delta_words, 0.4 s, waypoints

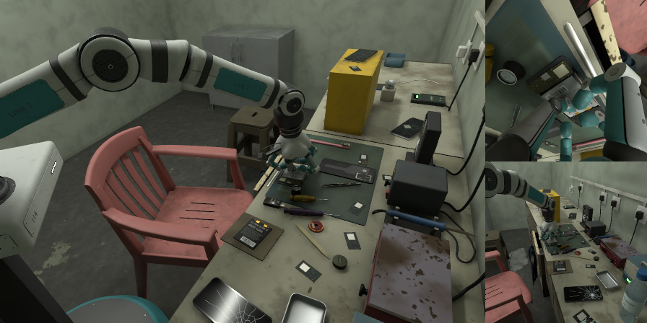R 126 550 710, 14 99 7, 43 -13 90, 29, tips 0 14 135, 26 -8 108, 16 22 108, -16 22 109, -25 -8 108. Camera 560, -4 57 82, 100 6 0

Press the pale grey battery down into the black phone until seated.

R right 3 down 3 away 5 tipaway 0 open 12t500453523i500500500m500500500r500500500l500500500
